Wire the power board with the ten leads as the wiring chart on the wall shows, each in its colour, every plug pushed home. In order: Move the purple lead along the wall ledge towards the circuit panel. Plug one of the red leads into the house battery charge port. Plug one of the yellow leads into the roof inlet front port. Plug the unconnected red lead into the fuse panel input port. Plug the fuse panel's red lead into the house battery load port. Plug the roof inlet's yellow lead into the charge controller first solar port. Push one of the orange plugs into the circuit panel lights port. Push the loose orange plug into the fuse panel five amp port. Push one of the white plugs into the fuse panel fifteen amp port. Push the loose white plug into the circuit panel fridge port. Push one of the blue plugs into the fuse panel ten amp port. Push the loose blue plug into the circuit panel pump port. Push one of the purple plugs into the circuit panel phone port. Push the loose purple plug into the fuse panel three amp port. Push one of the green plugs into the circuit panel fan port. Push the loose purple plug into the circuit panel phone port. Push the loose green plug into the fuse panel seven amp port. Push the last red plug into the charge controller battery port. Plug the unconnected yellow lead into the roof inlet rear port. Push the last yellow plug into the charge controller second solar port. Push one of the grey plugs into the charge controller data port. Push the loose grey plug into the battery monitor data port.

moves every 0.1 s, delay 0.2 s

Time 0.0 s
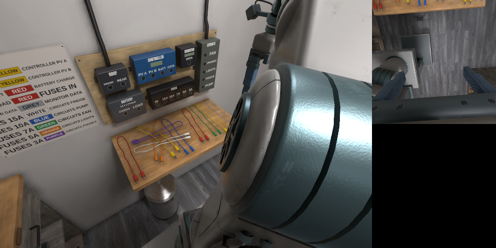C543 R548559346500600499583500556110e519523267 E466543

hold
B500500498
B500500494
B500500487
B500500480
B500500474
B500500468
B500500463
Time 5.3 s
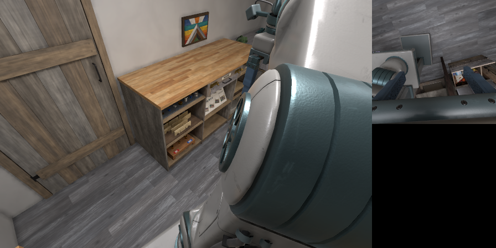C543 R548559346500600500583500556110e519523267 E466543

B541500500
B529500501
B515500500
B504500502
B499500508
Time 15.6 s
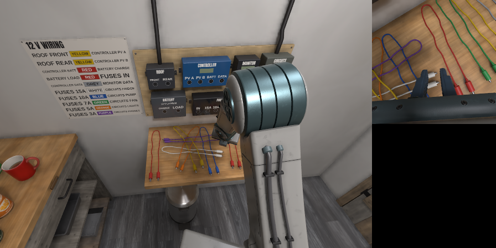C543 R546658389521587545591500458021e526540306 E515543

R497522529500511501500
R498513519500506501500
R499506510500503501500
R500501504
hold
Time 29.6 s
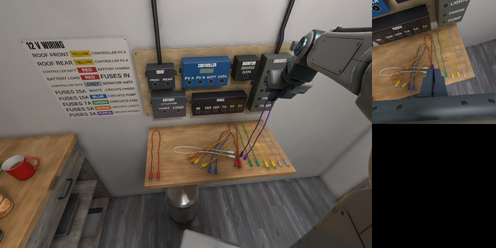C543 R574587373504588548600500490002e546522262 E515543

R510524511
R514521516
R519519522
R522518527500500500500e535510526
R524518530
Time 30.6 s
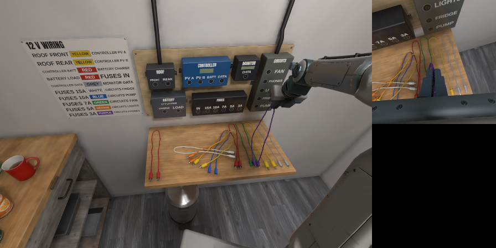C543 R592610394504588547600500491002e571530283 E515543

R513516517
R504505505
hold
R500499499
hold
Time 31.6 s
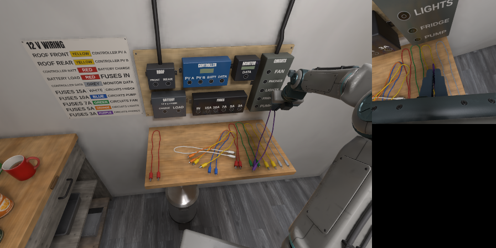C543 R602624408504588548600500491002e581541298 E515543

R518537519
R516538518
R514538516
R511538515
R509539513
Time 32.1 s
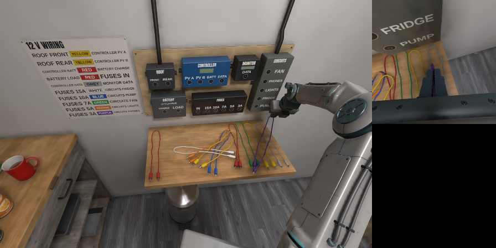C543 R611644418504588547600500491002e589556311 E515543

R507539513
R506538512
R505535510
R504531508
R502525506
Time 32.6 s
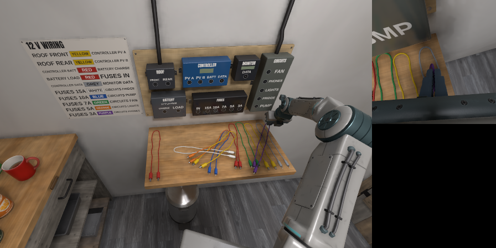C543 R616665425504588548600500491002e594571321 E515543

R501521504
R500516502
R500510501
R500506500500500500517
hold
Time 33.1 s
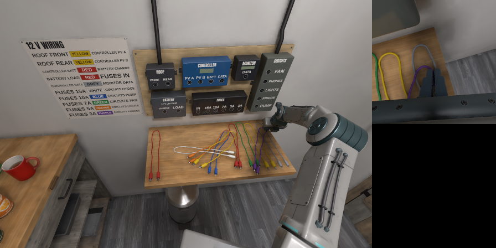C543 R617676428504588548600500491002e595581326 E515543

R500500500
hold
R500497500
R500493499
R500487497
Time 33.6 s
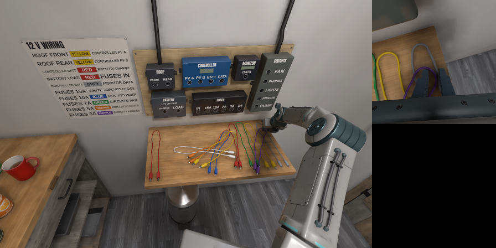C543 R617677428504588548600500491019e595582326 E515543

R501481496
R501481496
R500485496
R499491498
hold
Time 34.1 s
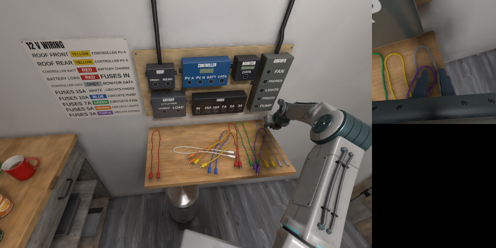C543 R617670426504588548600500491019e595577324 E515543

hold
hold
R497500495500502500511
R492500490500505500500
R481500484500511500500
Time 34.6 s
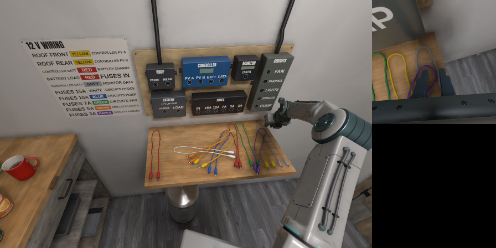C543 R617668426504588548600500491019e594575323 E515543

R469500480500517500500
R460499478500522499500
R455499478500526499500
R454499479500527500500e419481510
R454499479500527500500e420489506
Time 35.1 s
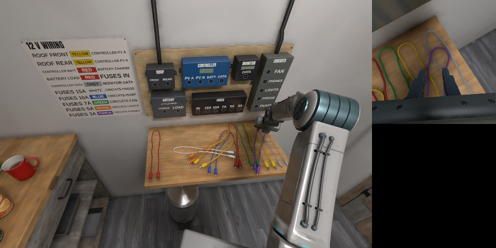C543 R602668416518587545593500463030e576562324 E515543

R454499478500527499500e418497503
R451499479500528499500
R450499478500528499500
R450499477500528499500
R450500476499528499500
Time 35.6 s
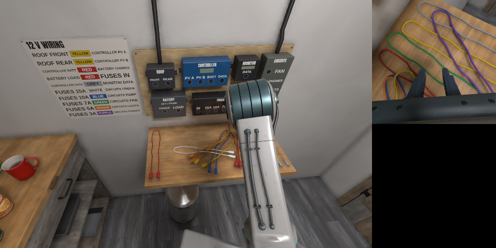C543 R577667404538587532563501422030e534557326 E515543

R450500477499528499500
R450501477499528499500
R450501476499528500500
R451500477499527500500
R453500478499526499500
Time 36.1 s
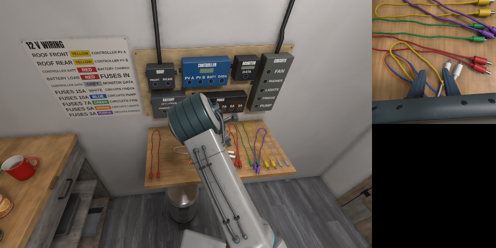C543 R551667392550586508516500401030e503562320 E515543

R453500478499527499500
R451501476500527500500
R451500476500528500500
R450500476499528500500
R450500476499528500500
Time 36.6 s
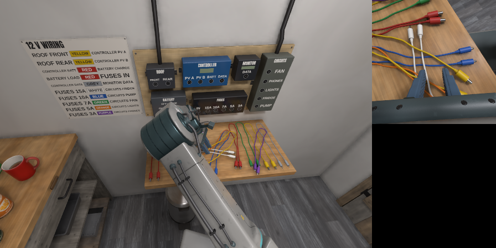C543 R525667379548586483467501406030e489569315 E515543

R450500476499528500500
R450499476499528500500
R449500476499528500500
R449500476499528500500
R449499477499528501500
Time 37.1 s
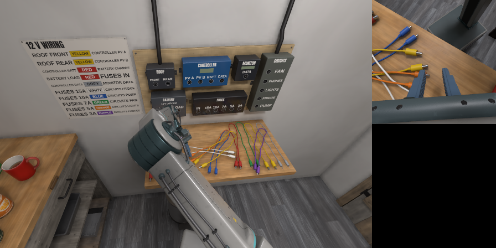C543 R498666366534585461424501435030e482575312 E515543

R451499478499527501500
R455500479499525501500e489503490
R465500484499519501500e481512485
R477500489499513500500e477520483
R488500495500507500500e483516488
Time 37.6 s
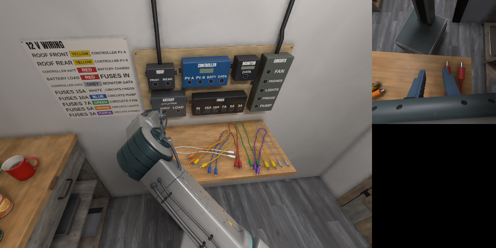C543 R472666354512585448402500478030e477577307 E515543

R496500498
R500500500
hold
hold
R500505500
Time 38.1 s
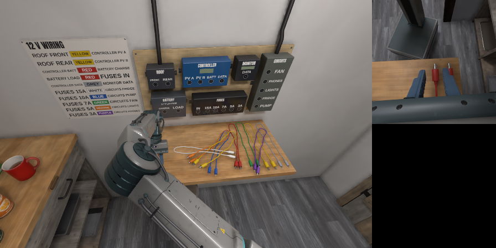C543 R468666353507585447401500487030e470582302 E515543

R500512500499501500500
R500519500499502500500e496515504
R500522500499502500500e495518504
R500520500
R500516500
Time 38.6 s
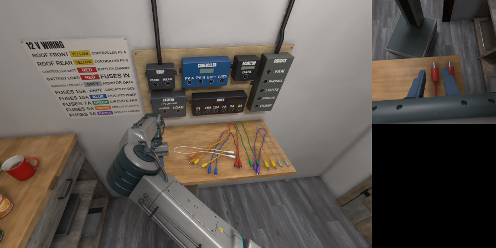C543 R468672352506584446401500488030e469586304 E515543

R501510500
R500504500500501500469
R500501500
hold
hold
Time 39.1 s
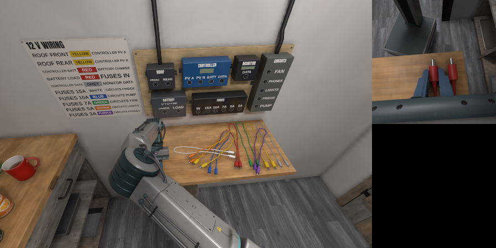C543 R467678353506584446401500490015e468591305 E515543

hold
R501496500
R501491500500499500500
R501485502500495500500
R501481505500489500500
R503480509500479500500
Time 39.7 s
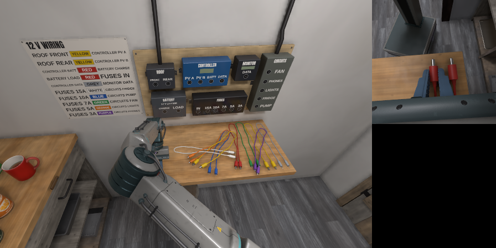C543 R468677353506584446401500489015e469589305 E515543

R504481513500471500500
R505483516500466500500
R505484517500463500500e495503494
R505484517501463500500
R504485517501465500500
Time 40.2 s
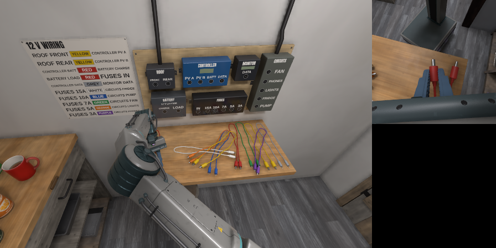C543 R469667358527584453414500450015e469588304 E515543

R504485518500465500500
R504485518500464500500
R504484518501463500500
R504483518501462500500
R504484519500462500500
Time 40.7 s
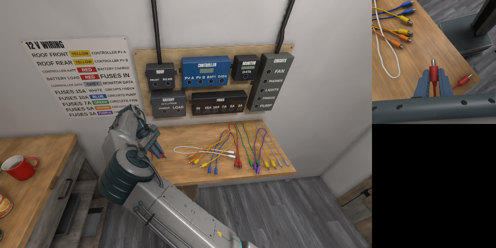C543 R472658368550584480464499407015e467584298 E515543

R503484519500463500500
R502484519501463500500
R502484518501462500500
R502484518500462500500e513470484
R503483519500463500500
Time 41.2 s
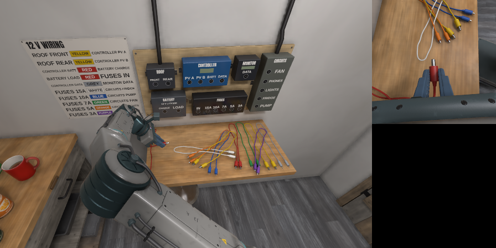C543 R473650378551584517532500405015e468572288 E515543

R502483518500463500500
R502483517500463501500
R502484517500464501500
R502485517500465500500
R501487517500467500500
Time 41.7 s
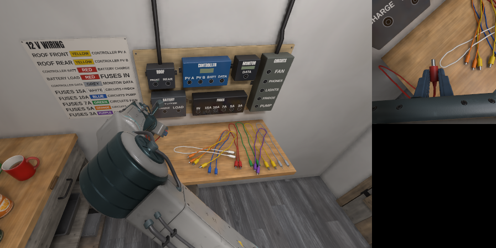C543 R474641388527585546586500449015e479554284 E515543

R500488518500469500500
R500492522500476501500
R499498525500484501500
R498503524500492500500
R498505521
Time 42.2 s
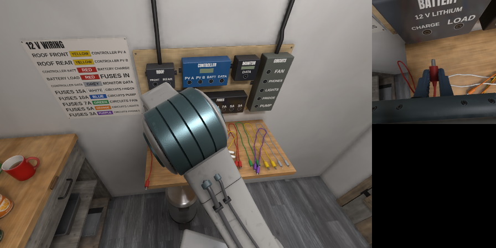C543 R474635398498585553600500504015e500543294 E515543

R498503514
R499501508
R500500504
hold
R501500500
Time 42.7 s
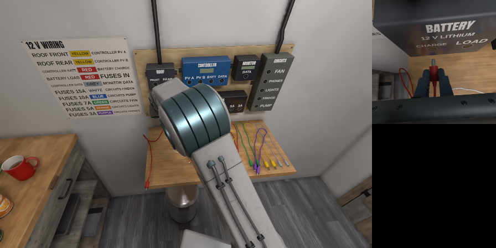C543 R473636407494585553599500511015e502547302 E515543

hold
hold
hold
R499500503499499500500
R499500506498499500500
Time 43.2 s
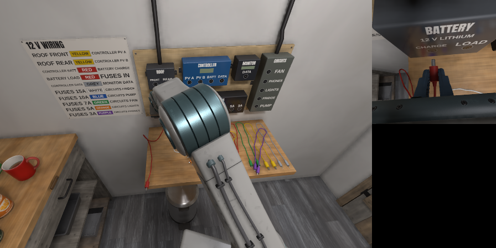C543 R473636408494585553599500511015e502547302 E515543

R499501508
R499500509
R499500508
R500500507
R499500508
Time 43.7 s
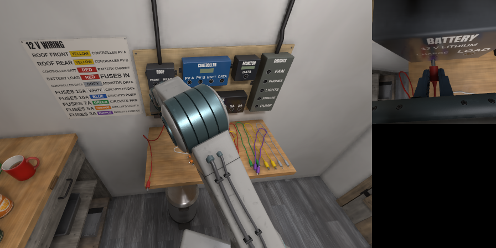C543 R473637411494586551599500512015e503549306 E515543

R499499509
R499499510501500500500
R499500511502500501500
R499500509503500501500
R499500510
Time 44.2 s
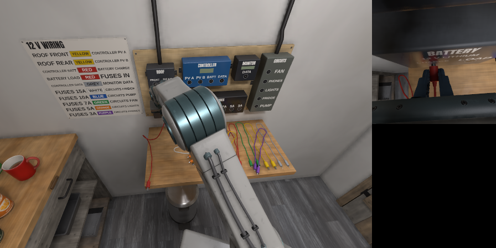C543 R472637415494586551599500512015e502551309 E515543

hold
hold
hold
R499499501500500500500
R500499498499500500500
